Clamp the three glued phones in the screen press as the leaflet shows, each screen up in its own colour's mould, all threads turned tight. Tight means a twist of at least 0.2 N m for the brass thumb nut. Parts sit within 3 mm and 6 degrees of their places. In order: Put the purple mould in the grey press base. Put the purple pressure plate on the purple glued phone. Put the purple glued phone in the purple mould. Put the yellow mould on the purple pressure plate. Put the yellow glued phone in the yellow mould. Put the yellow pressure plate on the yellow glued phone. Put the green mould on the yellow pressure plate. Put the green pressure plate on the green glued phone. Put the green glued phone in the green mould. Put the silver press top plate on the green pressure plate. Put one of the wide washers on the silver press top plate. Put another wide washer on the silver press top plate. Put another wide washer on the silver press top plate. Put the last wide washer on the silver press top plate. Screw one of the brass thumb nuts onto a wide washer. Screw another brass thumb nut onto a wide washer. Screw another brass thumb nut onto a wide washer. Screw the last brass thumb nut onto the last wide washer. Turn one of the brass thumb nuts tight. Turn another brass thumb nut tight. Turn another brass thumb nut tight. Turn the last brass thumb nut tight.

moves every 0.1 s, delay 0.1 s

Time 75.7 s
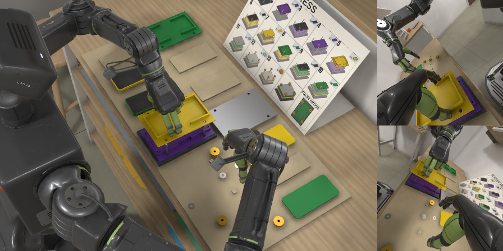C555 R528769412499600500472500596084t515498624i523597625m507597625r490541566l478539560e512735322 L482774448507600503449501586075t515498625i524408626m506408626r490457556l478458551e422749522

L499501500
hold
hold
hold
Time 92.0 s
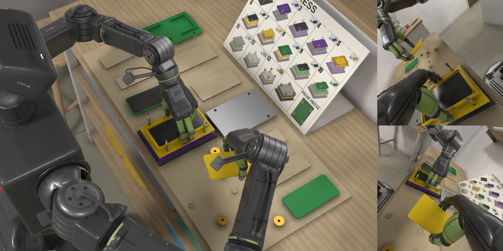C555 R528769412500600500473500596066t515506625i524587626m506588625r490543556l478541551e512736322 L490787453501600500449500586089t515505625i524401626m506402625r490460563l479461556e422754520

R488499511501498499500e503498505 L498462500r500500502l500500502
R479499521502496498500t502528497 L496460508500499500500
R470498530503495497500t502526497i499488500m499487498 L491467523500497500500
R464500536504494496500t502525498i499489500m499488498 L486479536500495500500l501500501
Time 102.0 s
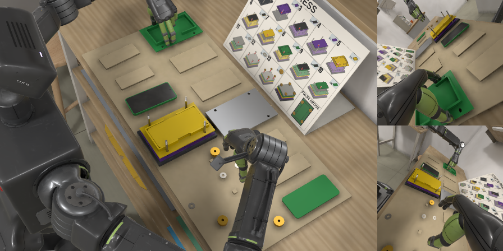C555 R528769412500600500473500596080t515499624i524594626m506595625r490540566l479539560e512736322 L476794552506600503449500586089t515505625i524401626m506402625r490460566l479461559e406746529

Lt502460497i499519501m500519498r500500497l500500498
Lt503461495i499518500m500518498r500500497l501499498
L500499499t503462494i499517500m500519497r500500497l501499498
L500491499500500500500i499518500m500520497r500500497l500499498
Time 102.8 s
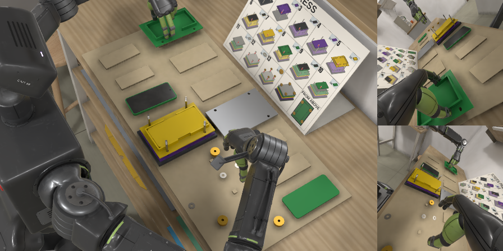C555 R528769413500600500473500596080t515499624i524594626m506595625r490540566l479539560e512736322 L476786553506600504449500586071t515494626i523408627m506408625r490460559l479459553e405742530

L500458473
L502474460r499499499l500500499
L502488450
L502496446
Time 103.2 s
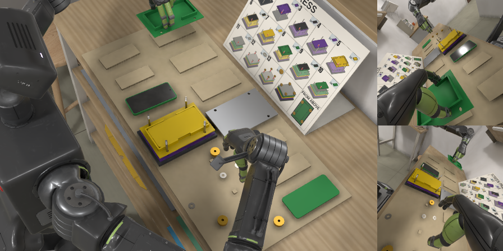C555 R528769412500600500473500596080t515499624i524594626m506595625r490540566l479539560e512735321 L477770544506600504448500586071t515494626i523408627m506408625r490459557l478458552e400738532

L502498446r500498499
L503499446e494504500
L503499446e498502500
L502499446
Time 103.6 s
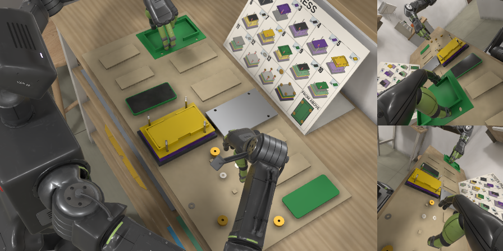C555 R528769412500600500473500596080t515499624i524594626m506595625r490540566l479539560e512735321 L478768518506600504449500586071t515494626i523408627m506408625r490457556l478458551e395741532

L502499446
L503498446
L503498446
L503499446
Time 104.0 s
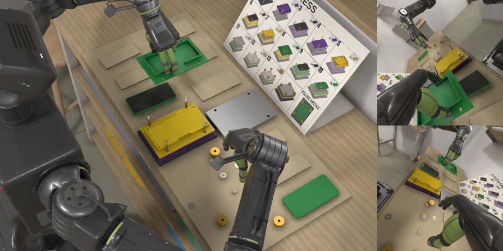C555 R528769412500600500473500596080t515499624i524594626m506595625r490540566l479539560e512735321 L479768497506600504449500586071t515494626i523408627m506408625r490457556l478459551e398743531

L502499447t500463494i500519500
R499499500 L502498446500500499500
L502498447e530499491
L502498448e532499489
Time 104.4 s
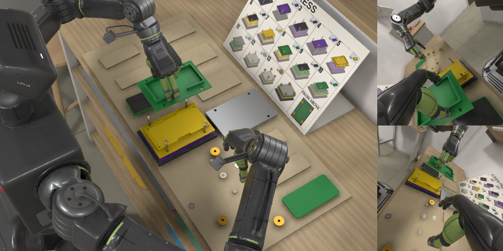C555 R528769412500600500473500596080t515499624i524594626m506595625r490540566l479539560e512735321 L481768470506600504449500586071t514494626i524408627m507408625r490457556l478459551e409745529

L502499452e532500487
L501505466
L500509482
L498507494t503462494i498518500
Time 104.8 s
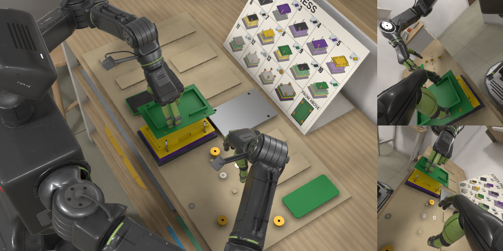C555 R528769412500600500473500596080t515499624i524594626m506595625r490540566l479539560e512735321 L482769450506600504449500586071t514494626i524408627m507408625r490457556l478459551e421745524

L498501499
hold
L499498500500500499500
hold
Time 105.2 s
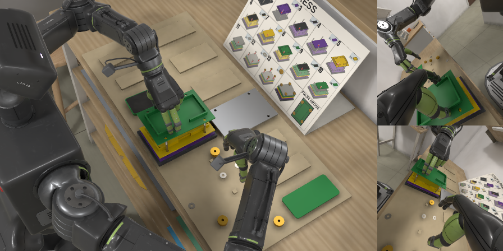C555 R528769412500600500473500596080t515499624i524594626m506595625r490540566l479539560e512735321 L482771448507600504449500586071t514494626i524408627m507408625r490457556l478459551e422746523

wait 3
L498499502
hold
Lt504462494m499520497
hold
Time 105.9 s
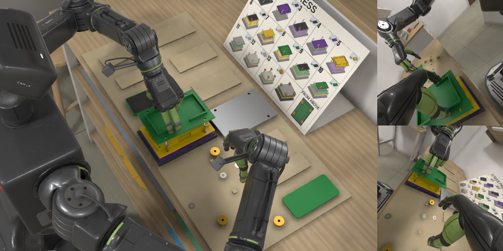C555 R528769412500600500473500596080t515499624i524594626m506595625r490540566l479539560e512735321 L482772449507600503449500586071t514494626i524408627m507408625r490457556l478459551e421746523

hold
L499499500
L500500500500499500500
L500501500
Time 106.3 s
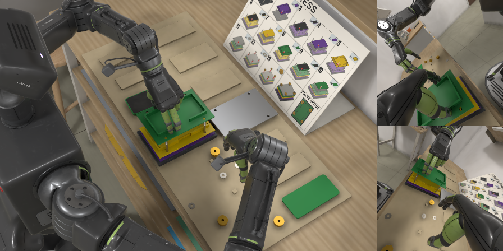C555 R528769412500600500473500596080t515499624i524594626m506595625r490540566l479539560e512735321 L482772449507600503449501586071t516494626i523408627m506408625r490457556l478459551e421746523

L499501500t501462494
L498501500
L498500501
L499500501
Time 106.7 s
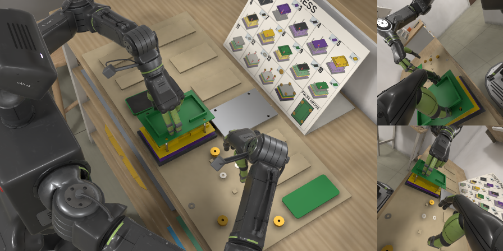C555 R528769412500600500473500596080t515499624i524594626m506595625r490540566l479539560e512735321 L482773449506600503448500585071t516494626i523408627m506408625r490457556l478459551e421747523

L499501500
L499502500t500462494
L499502500
hold
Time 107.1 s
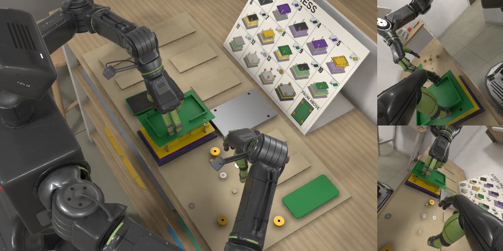C555 R528769412500600500473500596080t515499624i524594626m506595625r490540566l479539560e512735321 L482774449507600503448501585071t516494626i523408627m506408625r490457556l478459551e421747523

L499501501
hold
hold
hold
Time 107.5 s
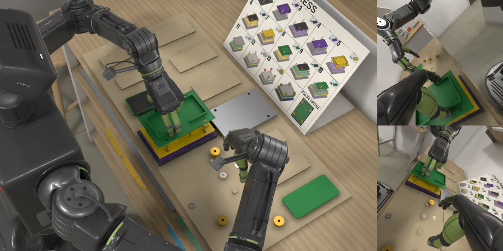C555 R528769412500600500473500596080t515499624i524594626m506595625r490540566l479539560e512735321 L482775449507600504448500585071t515494626i523408627m506408625r490457556l478459551e421748523

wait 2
L499497500
L499494501
L500492501498501503500
L500491502496501505500
L499493501497501503500
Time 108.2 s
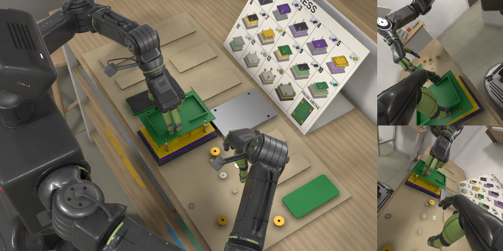C555 R528769412500600500473500596080t515499624i524594626m506595625r490540566l479539560e512735322 L482773449505600502448500586071t514494626i523408627m506408625r490457556l478459551e421747523

L499496500
hold
hold
hold
L498500499502499497500
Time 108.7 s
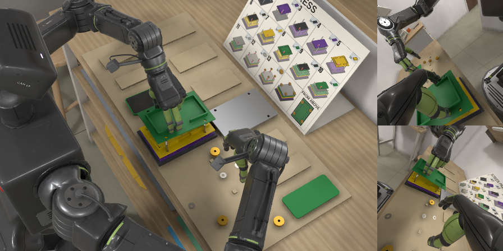C555 R528769412500600500473500596080t515499624i524594626m506595625r490540566l479539560e512735321 L482772449501600500449501586071t514494626i523408627m506408625r490457556l478459551e422747523

L497502497504499494500
hold
L499500499
hold
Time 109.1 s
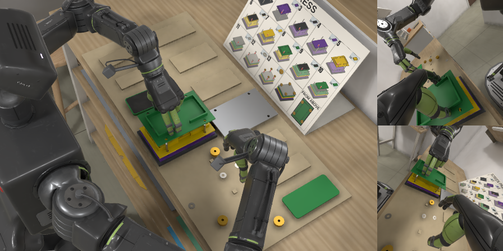C555 R528769412500600500473500596080t515499624i524594626m506595625r490540566l479539560e512735321 L482773448506600503448501586071t514494626i523408627m506408625r490457556l478459551e422747523

L499499501
L499499501
L498499501
hold
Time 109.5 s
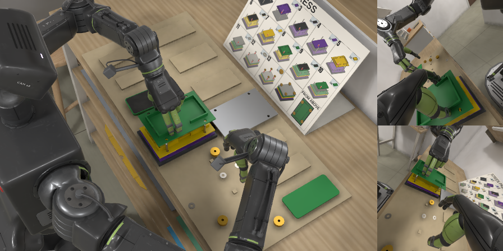C555 R528769412500600500473500596080t515499624i524594626m506595625r490540566l479539560e512735321 L482773449506600503448501586071t514494626i523408627m506408625r490457556l478459551e421747523

L497499501
L498499500
L498499499
hold
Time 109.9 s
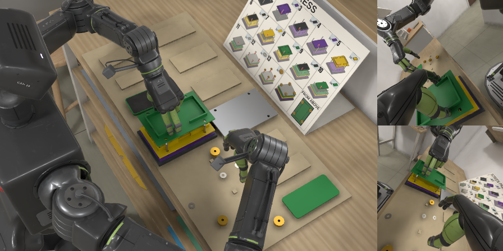C555 R528769412500600500473500596080t515499624i524594626m506595625r490540566l479539560e512735321 L482774449506600503448501586071t514494626i523408627m506408625r490457556l478459551e421747523

L499499499
L499500500
L499501501
L499501501
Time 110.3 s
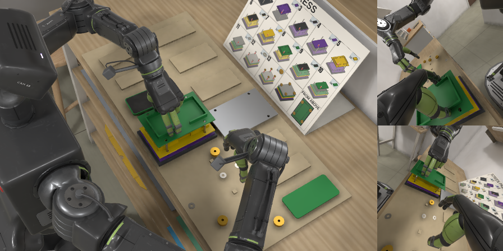C555 R528769412500600500473500596080t515499624i524594626m506595625r490540566l479539560e512735321 L482774448506600503449501586071t514494626i523408627m506408625r490457556l478459551e421748523

hold
hold
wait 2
L499501500
L499504500500501499500
